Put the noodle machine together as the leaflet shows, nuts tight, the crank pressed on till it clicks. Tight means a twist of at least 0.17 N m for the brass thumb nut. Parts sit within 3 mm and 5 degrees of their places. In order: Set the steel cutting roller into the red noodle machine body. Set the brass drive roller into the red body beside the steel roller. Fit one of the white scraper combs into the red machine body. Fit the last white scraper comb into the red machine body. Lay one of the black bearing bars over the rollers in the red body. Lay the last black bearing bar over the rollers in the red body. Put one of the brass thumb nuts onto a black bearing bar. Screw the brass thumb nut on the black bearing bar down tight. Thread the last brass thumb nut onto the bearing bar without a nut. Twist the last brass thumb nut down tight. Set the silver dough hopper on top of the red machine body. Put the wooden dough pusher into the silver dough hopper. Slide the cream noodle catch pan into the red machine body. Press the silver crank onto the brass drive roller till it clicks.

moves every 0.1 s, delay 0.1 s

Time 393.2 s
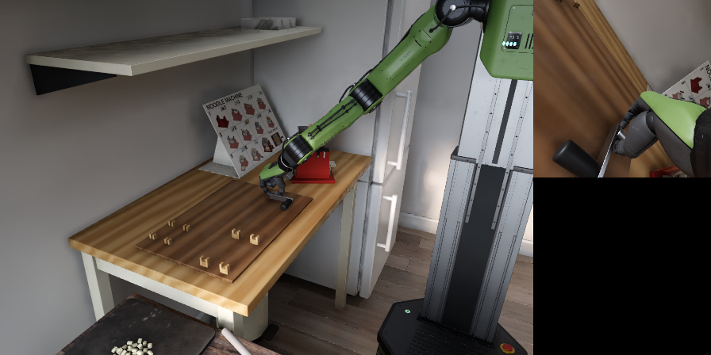C524 R505653562516594529410501544012t515528625i515568625m506543574r490540566e577575574

Rt500504500i500496500
Rt500505500i500495500
Rt500507498i501494498m500500499r500500499
Rt502519493i503481493m500500497r500500497
Rt503531486i505470486
Rt504533485i506468485m500500497r500500497
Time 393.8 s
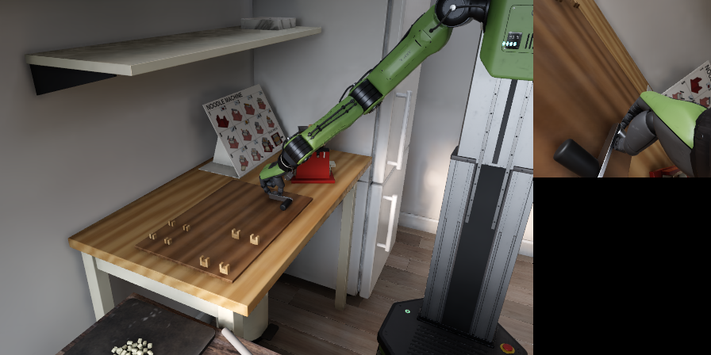C524 R505653562516594529410501544007t515532624i516564625m506544573r490540565e577575574

Rm500500497r500500497
Ri505468485m500500497r500500497
R500500500m500500497r500500497
Rm500500497r500500497
R500499500
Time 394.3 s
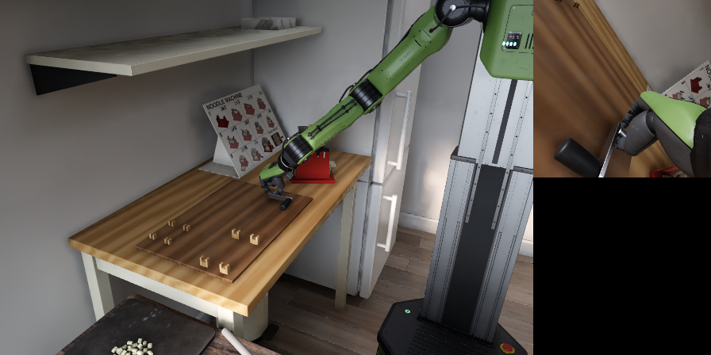C524 R505653562516594529410501544005t515534624i515563625m507544568r490540560e577575574

R500495500501500500500t504532485m500500497r500501497
R501489499502500501500
R503483495502501501500m500500497
R506479490501502502500m500501498r500501499
R517481480499502502500
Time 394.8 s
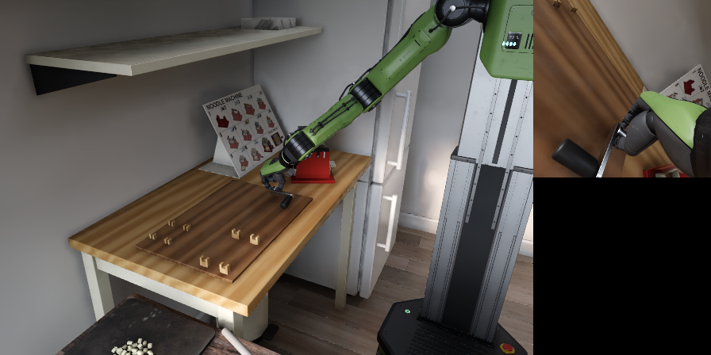C524 R506648561515594531411499545005t516534624i515563625m507544564r490541557e577574576

R528487470496503501500
R536494465493504500500m500501499r499501499
R539498464492504500500
R541501465491504499500
R542502465490505498500
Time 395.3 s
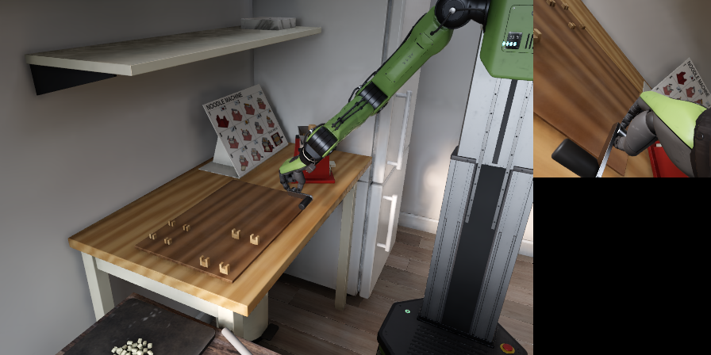C524 R523643545514597521414502550005t516534624i515563625m507545563r489543555e583577579

R543502466490506498500
R543500467489506498500
R543499467489506498500
R544498468489507497500
R545495469489508496500
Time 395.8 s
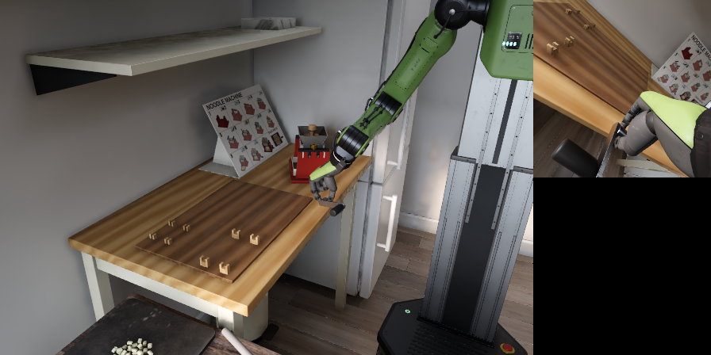C524 R546643527519598500420516558005t516534624i515563625m507545562r489543555e594584577

R545493470488508496500
R545491471488509496500
R545489472488510496500
R545486472487511495500
R544484473487512495500
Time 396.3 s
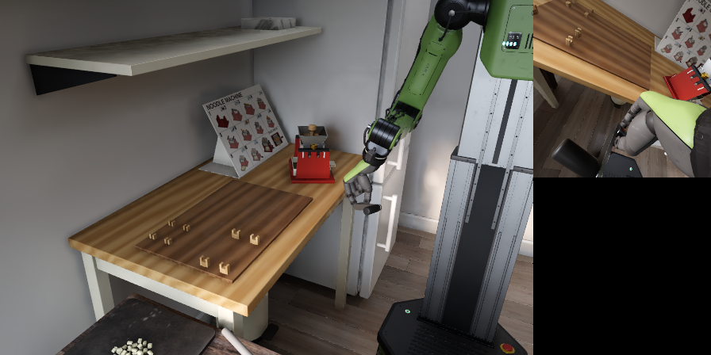C524 R569638512524594475432534565005t516534624i515563625m507545562r489543555e609590573

R542482476488512494500
R539481478488512494500
R531483483490510495500
R522488489493507496500
R511494494
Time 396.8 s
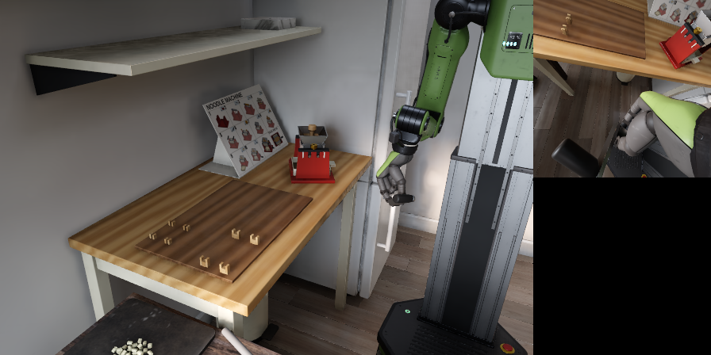C524 R589628501524584452450553568005t516534624i515563625m507545562r489543555e625593569

R504498498499501499500
hold
hold
hold
hold
hold
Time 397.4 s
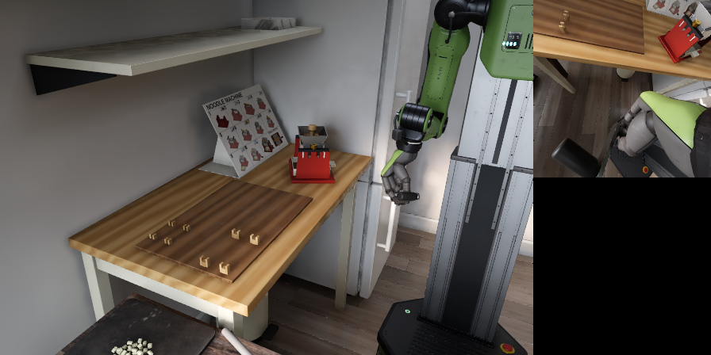C524 R590627500525583450452555568005t516534624i515563625m507545562r489543555e628593568

hold
R500495499e500495500
R500486500e500487500
R500479500e499481500
R500476500e499479499
R500477500e499479499
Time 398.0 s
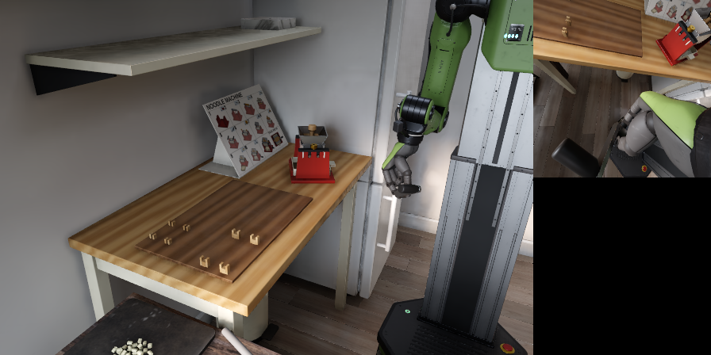C524 R590621500524583450452555568005t516534624i515563625m507545562r489543555e627589567

R500482500e501479501
R500490500e501485501
hold
hold
hold
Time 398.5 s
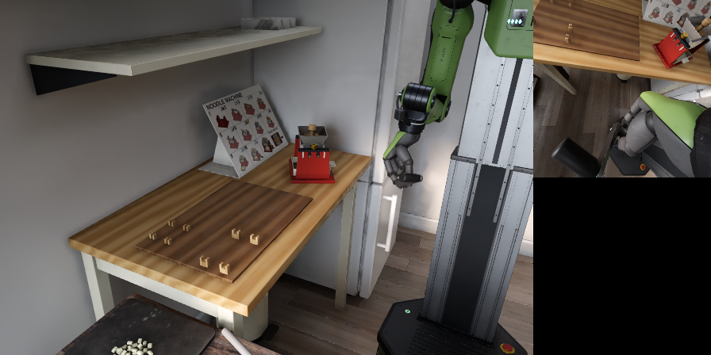C524 R590614500525583450452555568005t516534624i515563625m507545562r489543555e627580568

hold
hold
B501500498
B502500492
B504500485
B506500477
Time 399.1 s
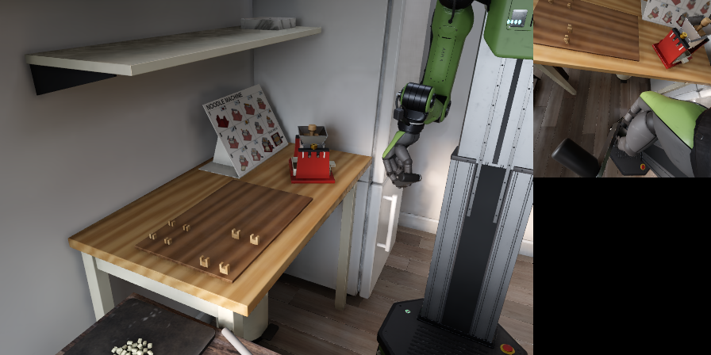C524 R589614500524583450453555569005t516534624i515563625m507545562r489543555e627580568

R500500500 B507500470
B509500464
B511500458
B513499451
B514499445
